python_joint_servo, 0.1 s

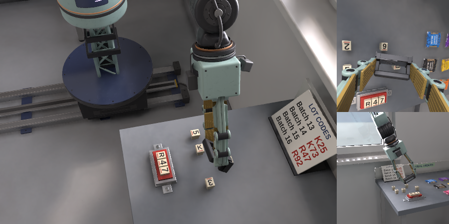R joints -20 46 105 -66 9 -3, 898 256 108, 44 0 -90, 90 -7 44, 83. Torso joints 157. Camera 1249 54 836, -54 13 -83, 21 98 1
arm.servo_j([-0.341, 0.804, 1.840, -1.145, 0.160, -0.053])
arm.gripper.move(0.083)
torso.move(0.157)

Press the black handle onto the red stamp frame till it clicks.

arm.servo_j([-0.389, 0.820, 1.799, -1.107, 0.362, -0.125])
arm.gripper.move(0.073)
